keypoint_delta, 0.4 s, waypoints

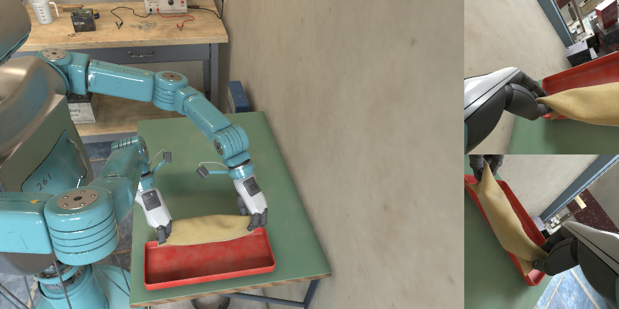R -149 713 490, 0 100 0, 50 0 -87, 1, tips 14 35 124, 20 51 126, 4 52 126. L 68 712 528, 0 100 0, -64 0 77, 1, tips 17 -37 124, 22 -56 126, 4 -50 124. Base. Camera 788, 2 67 74, 100 -3 0

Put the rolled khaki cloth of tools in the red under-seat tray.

R504519474501500496497500504t504522492i500486494m500493497 L504519474503501496498501503t501479492i498515494m500503498 B500500500
